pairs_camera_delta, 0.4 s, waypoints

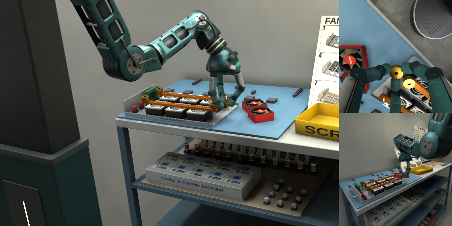R 165 -33 1437, 11 93 34, -94 -2 34, 20, tips 0 -17 152, 17 10 152, -16 9 152. Base. Camera 1444, -11 -93 -35

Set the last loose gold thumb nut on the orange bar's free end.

position x=+9 y=-39 z=+78 rotation rx=-4.7 ry=-39.9 rz=-14.5 grip=-15 thumb thumb_x=+0 thumb_y=+13 thumb_z=-6 index index_x=-15 index_y=-9 index_z=-8 middle middle_x=+16 middle_y=-9 middle_z=-8 | base forward=+0 left=+0 turn_left=+0.0
